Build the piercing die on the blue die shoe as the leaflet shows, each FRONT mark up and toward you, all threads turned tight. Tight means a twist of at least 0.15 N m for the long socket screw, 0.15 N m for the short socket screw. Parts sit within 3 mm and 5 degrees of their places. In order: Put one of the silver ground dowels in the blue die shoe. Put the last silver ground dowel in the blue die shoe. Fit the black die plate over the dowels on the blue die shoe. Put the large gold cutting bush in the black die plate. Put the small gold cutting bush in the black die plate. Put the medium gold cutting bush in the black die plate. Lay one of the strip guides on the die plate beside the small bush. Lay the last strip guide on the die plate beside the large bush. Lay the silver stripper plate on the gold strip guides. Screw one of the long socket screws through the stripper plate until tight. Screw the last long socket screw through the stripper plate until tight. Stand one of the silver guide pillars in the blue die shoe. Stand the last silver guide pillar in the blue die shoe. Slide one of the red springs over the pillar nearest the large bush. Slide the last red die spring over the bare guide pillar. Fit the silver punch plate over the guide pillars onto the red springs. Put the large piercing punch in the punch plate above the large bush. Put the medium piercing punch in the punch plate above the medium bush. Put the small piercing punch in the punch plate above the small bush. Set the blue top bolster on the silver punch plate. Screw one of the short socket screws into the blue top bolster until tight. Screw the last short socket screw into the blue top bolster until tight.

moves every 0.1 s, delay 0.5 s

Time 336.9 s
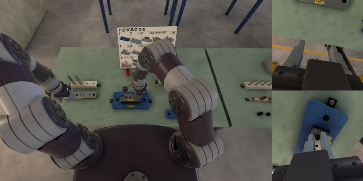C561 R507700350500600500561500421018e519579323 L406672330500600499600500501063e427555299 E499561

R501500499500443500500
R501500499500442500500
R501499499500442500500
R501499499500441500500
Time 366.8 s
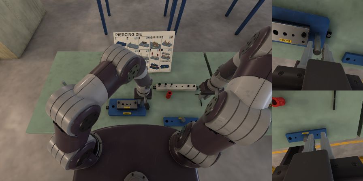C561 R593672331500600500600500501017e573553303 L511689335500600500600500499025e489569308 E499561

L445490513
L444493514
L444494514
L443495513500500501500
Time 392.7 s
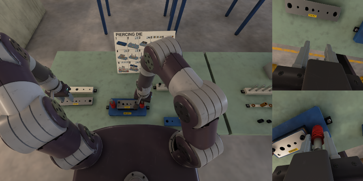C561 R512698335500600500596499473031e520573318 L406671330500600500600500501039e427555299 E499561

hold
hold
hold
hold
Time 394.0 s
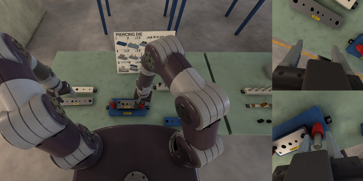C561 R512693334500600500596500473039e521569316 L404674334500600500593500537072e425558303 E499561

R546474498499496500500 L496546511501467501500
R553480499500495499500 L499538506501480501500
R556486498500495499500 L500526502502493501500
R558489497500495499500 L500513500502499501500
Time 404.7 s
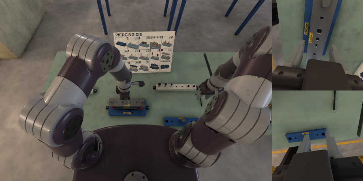C561 R593672332500600500600500501039e574554303 L487681336500600500501500600063e473561307 E499561

B474534500
B480527500
B489515500
hold
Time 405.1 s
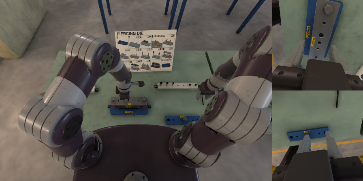C561 R592673330499600500600501501039e572553302 L485681334499600500501501600063e472561306 E499561

hold
hold
hold
hold
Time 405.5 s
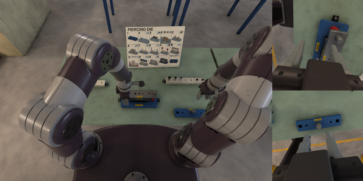C561 R595671333500600500600500501039e578554306 L488680337501600500501500600063e477561310 E499561

hold
hold
hold
hold
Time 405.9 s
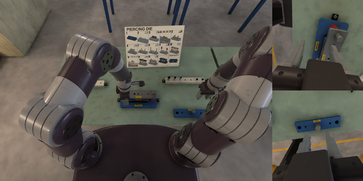C561 R593672331499600500600501501039e572554302 L487681335500600500501500600063e472561306 E499561

R492500513500500500496 L485492498500510500500
R482500527 L467485497500520500500
R475502538 L452484496500527499500
R473503545501501500500 L443487496500531499500
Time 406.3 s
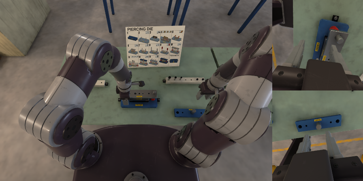C561 R594672332500600500600500501039e574554304 L487681336500600500501500600063e474561308 E499561

R472506548 L440489495500531500500
R472508548 L439490494499530501500
R472511547 L439491493500530501500
R473514547 L438492493500531501500
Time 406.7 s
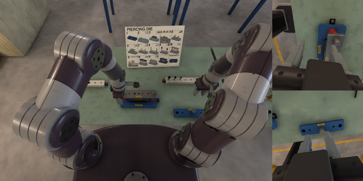C561 R589672340500600500600500501035e571555307 L478677336500600500521500598063e468558306 E499561

R474518546 L438494493500530502500
R474522544501501500500 L438495494500531502500
R477529538 L438497494499532501500
R482534531 L440499494500532501500
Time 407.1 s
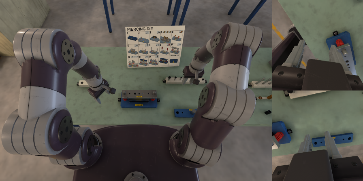C561 R577676361500600499600500500035e565562319 L452672334502600500564499577063e453553302 E499561

R490531519 L452504495500528502500
R496524507 L466507496500521502500
R500513501 L482504496500512502500
L494500497
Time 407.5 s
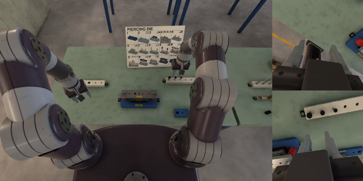C561 R566685381500600499600500499035e559577332 L425670332501600501592498539063e439552299 E499561

R501499499
hold
L500500500500500500500
hold
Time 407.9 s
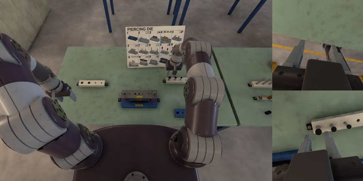C561 R563698388500600499600500499035e556592338 L406672330501600500600499503063e428555299 E499561

hold
R500499499
L501499498
hold
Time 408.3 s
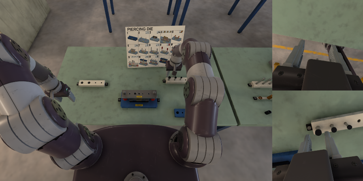C561 R563698388500600500600500499035e556593338 L405672330500600500600500501063e427556299 E499561

hold
R501506499
R502513499500500501500
R502514499
R501512499
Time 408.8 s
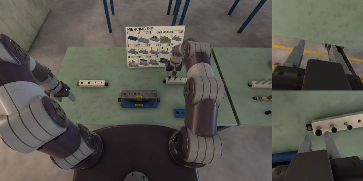C561 R563698388500600500600500499035e556593338 L405672330500600500600500501063e427556299 E499561

R500507498
R500501498
hold
R500499499500500500465
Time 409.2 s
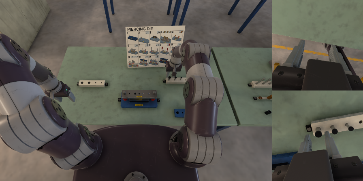C561 R563701389500600500600500499035e557596339 L405672330500600500600500501063e427556299 E499561

hold
hold
hold
hold
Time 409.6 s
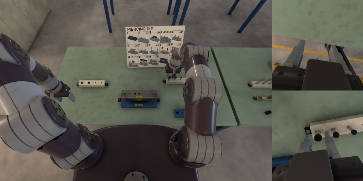C561 R563704388499600500600501499035e557598339 L405672330500600500600500501063e427556299 E499561

hold
R500490499
R500480499
R499472498
R495467495
R484463488
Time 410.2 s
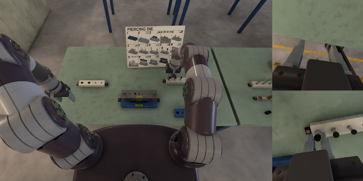C561 R563704388499600500600501499018e557599339 L405672330500600500600500501063e427556299 E499561

R472461481
R463467476
R458473473
R455479471
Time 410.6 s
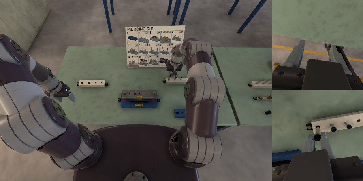C561 R562695388499600500600501499018e556592338 L405672330500600500600500501063e427556299 E499561

R454484470
R453488470
R452491468
R453494468500500501500
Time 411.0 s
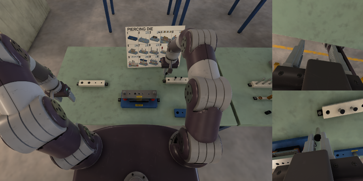C561 R547679378500600501600500499018e547572329 L405672330500600500600500501063e427556299 E499561

R452496468
R454500469
R457504472
R468509479
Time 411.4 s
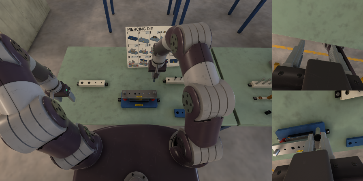C561 R529674367500600500600500499018e538565323 L405672330500600500600500501063e427556299 E499561

R482512487
R493509494
hold
R500499499
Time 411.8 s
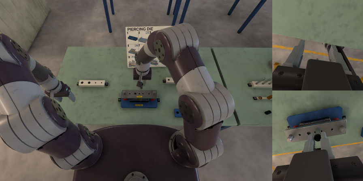C561 R508674354501600501600499499018e526561316 L405672330500600500600500501063e427556299 E499561

hold
hold
hold
R502504500499500501500
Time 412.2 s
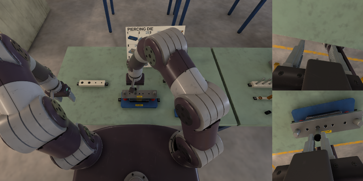C561 R501678349500600500600500499018e520563314 L405672330500600500600500501063e427556299 E499561

R502509501
R502509500
R501507499
hold
